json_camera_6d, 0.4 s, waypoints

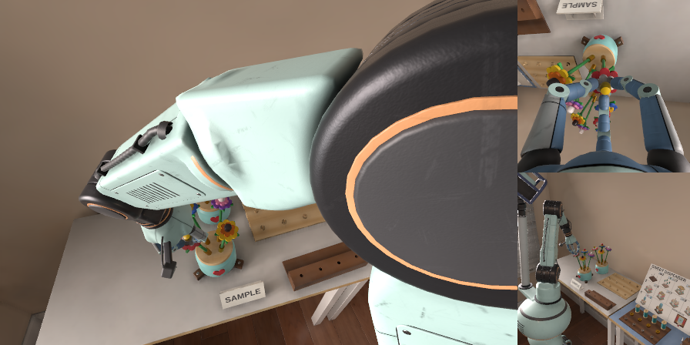R -158 141 542, 10 49 87, -96 -19 21, 23, tips 0 -18 146, 17 10 146, -18 11 147. Base. Head -16 46. Camera 1533, 0 -70 -72
{"arm": {"position": [-0.158, 0.141, 0.542], "rotation": [-0.266, 0.851, -0.453, -0.959, -0.186, 0.214], "gripper": 0.023, "thumb": [0.000, -0.018, 0.146], "index": [0.017, 0.010, 0.146], "middle": [-0.018, 0.011, 0.147]}, "base": [0.000, 0.000, 0.000], "head": [-0.282, 0.799]}

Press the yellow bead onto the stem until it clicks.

{"arm": {"position": [-0.161, 0.133, 0.530], "rotation": [-0.259, 0.852, -0.456, -0.958, -0.167, 0.233], "gripper": 0.028, "thumb": [0.000, -0.022, 0.146], "index": [0.019, 0.011, 0.146], "middle": [-0.019, 0.012, 0.146]}, "base": [0.000, 0.000, 0.000], "head": [-0.282, 0.797]}
